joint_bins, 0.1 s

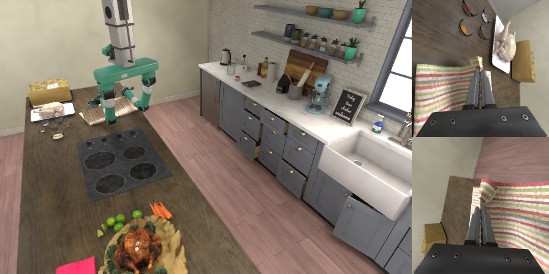R joints -17 13 121 145 90 103, 454 -207 1053, 71 -39 -59, -64 0 -77, 3. L joints -15 13 121 146 90 102, 454 217 1053, 70 39 -59, 64 0 76, 3. Torso joints 350. Base. Camera -1899 1105 2190, 57 -62 -54, -73 -68 1

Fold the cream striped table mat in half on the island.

128 127 129 128 128 128 0 128 127 129 128 128 128 0 128 136 127 128
